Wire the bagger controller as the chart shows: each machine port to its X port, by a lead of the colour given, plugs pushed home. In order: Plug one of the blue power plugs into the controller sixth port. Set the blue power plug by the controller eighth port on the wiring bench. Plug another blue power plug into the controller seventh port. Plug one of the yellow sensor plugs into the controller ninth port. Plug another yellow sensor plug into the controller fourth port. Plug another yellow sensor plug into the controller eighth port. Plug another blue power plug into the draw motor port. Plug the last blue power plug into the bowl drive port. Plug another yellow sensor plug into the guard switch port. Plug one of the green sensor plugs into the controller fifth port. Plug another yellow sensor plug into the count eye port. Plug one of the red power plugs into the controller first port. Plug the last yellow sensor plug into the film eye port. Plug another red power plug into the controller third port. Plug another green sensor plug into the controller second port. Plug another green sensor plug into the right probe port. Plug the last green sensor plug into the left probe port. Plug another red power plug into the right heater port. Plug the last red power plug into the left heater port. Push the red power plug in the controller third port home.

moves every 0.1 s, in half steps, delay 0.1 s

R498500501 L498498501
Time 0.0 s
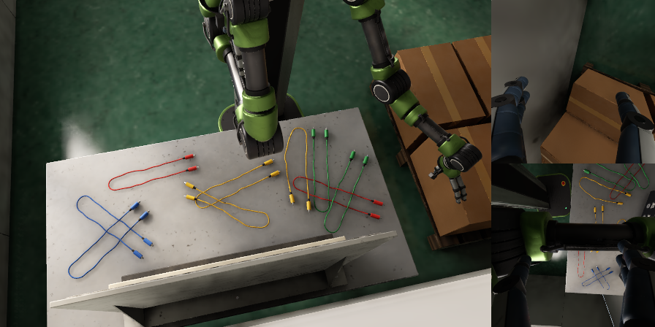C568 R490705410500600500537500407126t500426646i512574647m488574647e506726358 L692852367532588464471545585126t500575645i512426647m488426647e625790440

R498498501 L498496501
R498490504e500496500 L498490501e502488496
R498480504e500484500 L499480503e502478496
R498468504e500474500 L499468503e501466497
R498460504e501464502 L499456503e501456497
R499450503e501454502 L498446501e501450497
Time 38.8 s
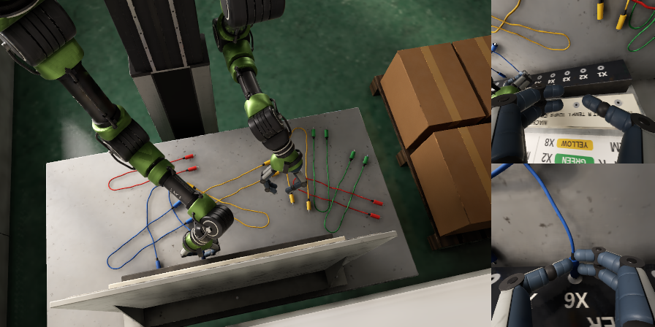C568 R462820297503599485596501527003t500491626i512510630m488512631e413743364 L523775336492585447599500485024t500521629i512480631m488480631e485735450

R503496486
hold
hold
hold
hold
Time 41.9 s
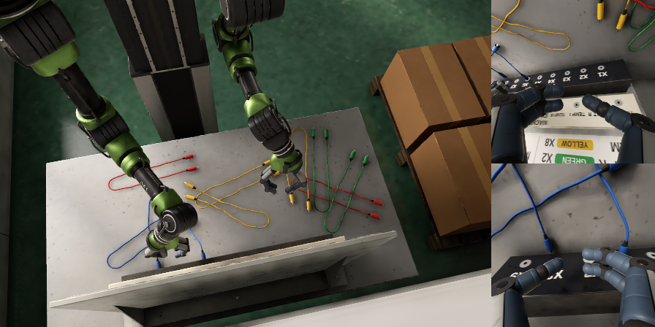C568 R436809294505598480597500523025t500479630i512520631m488520631e396747376 L523775336492585447599500485024t500521629i512480631m488480631e485735450

R449526486
R471520493
R486510497
R494502499
hold
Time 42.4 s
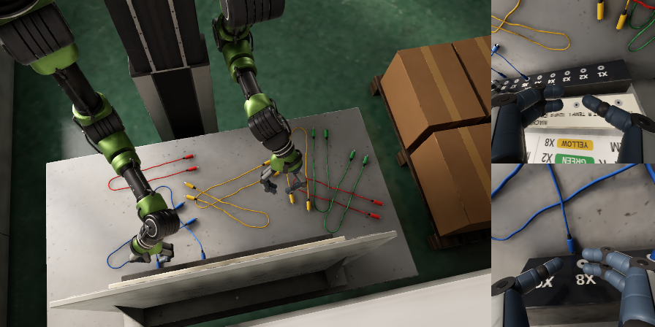C568 R426813291505597478598499521025t500479630i512520631m488520631e393747379 L523775335492585447599500485024t500521629i512480631m488480631e485735450

hold
hold
R497522499500494500500
R496544498501486502500
R495560496501484502500
R498558497500486500500
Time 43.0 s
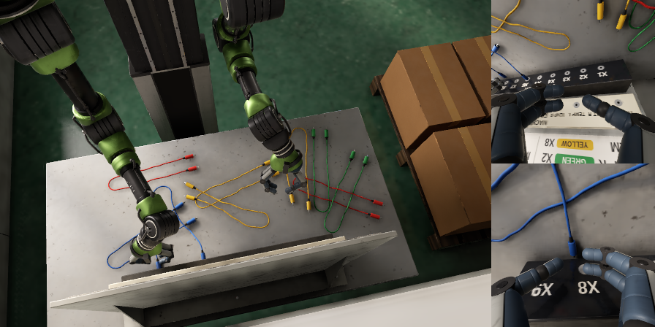C568 R425817290506597478597500525025t500479630i512520631m488520631e393747379 L523775336492585447599500485024t500521629i512480631m488480631e485735450

R499550498
R498542501
R498532501
R498524501
hold
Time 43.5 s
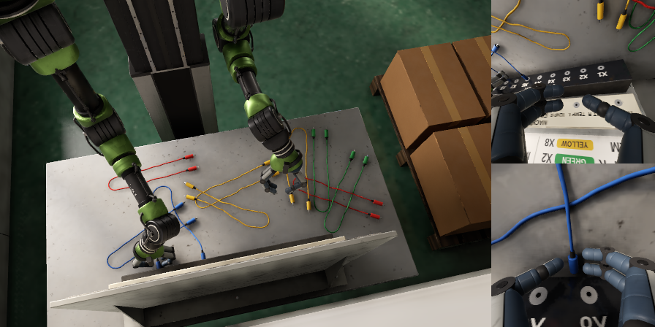C568 R425827290507597479595500530025t500479630i512520631m488520631e394747377 L523775335492585447599500485024t500521629i512480631m488480631e485735450

hold
Ri500500501
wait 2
Rt500505500i500496501m500495500
hold
Rt500505500i500496501m500495500
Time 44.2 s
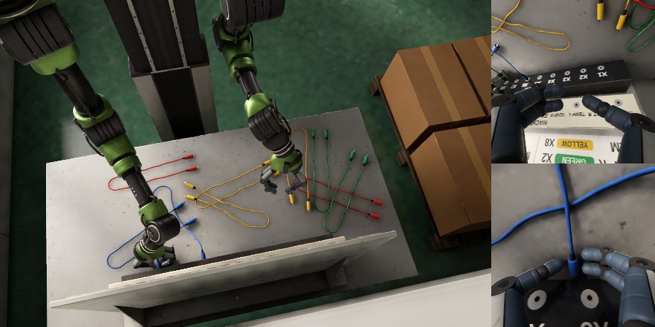C568 R425828290507597478595500530020t500481629i512518630m488518631e394747377 L523775336492585447599500485024t500521629i512480631m488480631e485735450

Rt500505500i500496501m500495500
Rt500505500i500496501m500495500
Rt500505500i500496501m500495500
Rt500499500i500496501m500500499
Ri500499501m500500499
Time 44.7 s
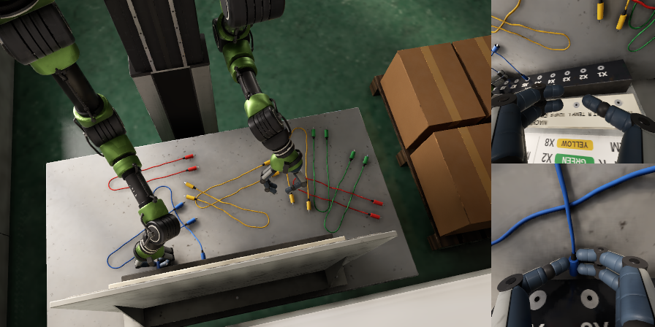C568 R425828290507597478595500530008t500487630i512512630m488513631e394747377 L523775336492585447599500485024t500521629i512480631m488480631e485735450

Rt500504498i500499499m500496498
Rt500509495i500497498m500493497
Rt500512493i500495497m500491496
Rt500510494i500494497
hold
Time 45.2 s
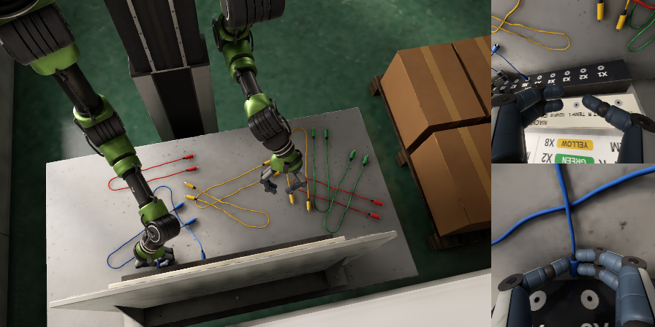C568 R425828290507597478595500530006t500489628i512511629m488512631e394747377 L523775336492585447599500485024t500521629i512480631m488480631e485735450

hold
hold
hold
hold
hold
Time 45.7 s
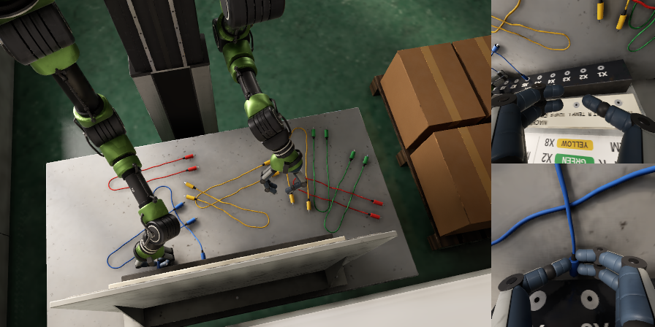C568 R425828290507597478595500530005t500489628i512511629m488512631e394747377 L523775336492585447599500485024t500521629i512480631m488480631e485735450

hold
hold
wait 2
R492492506t500510495i500493497m500490495
R481480508t500511493i500492496m500489494
R467468513
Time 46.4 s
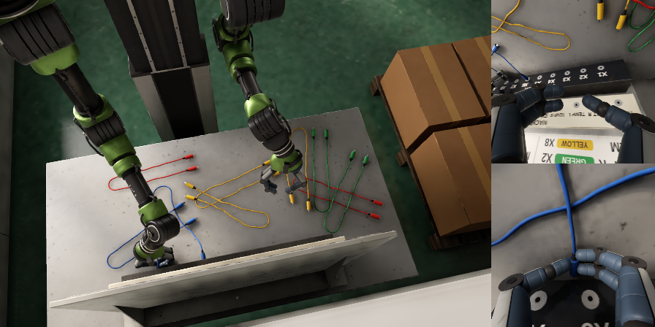C568 R425827290507597479595500530005t500490628i512512630m488512631e394747377 L523775335492585447599500485024t500521629i512480631m488480631e485735450

R454460517
R430458526i500491496
R410460535
R388466543
R376476546
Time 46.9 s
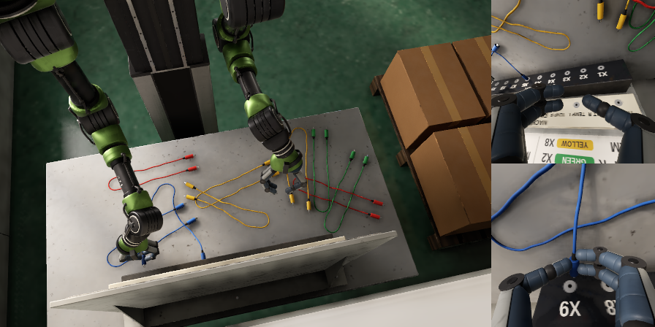C568 R412820295507597479595499530005t500490627i512512630m488512631e389747386 L523775335492585447599500485024t500521629i512480631m488480631e485735450

R369488549
R369498549499500503500
R375510547
R386518542
R407526535
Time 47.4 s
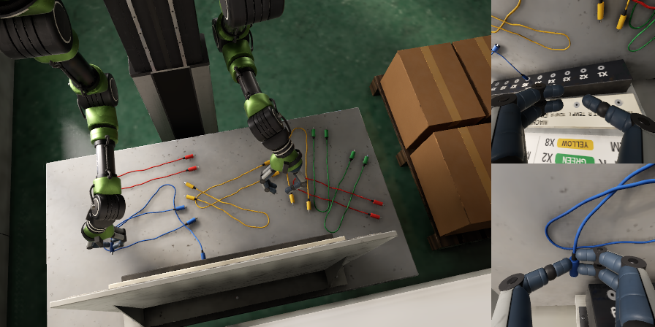C568 R385818304507597479595499530005t500490627i512512630m488512631e387745403 L523775336492585447599500485024t500521629i512480631m488480631e485735450

R426532526
R448532519
R461530514
R475526510t500509495i500492496m500490495
R483522507t500507497i500494497m500492496
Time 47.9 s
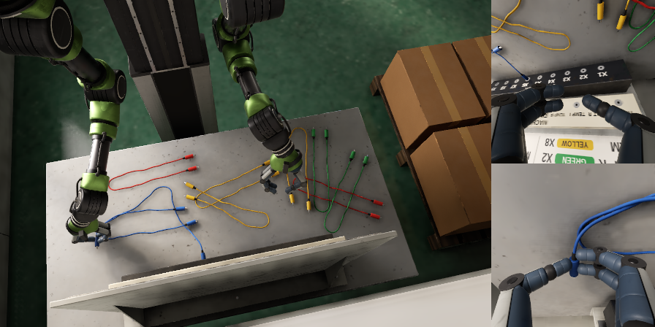C568 R372824309507597479595500530005t500490627i512512630m488512631e393744408 L523775336492585447599500485024t500521629i512480631m488480631e485735450

R489514505
R494506502
hold
hold
hold
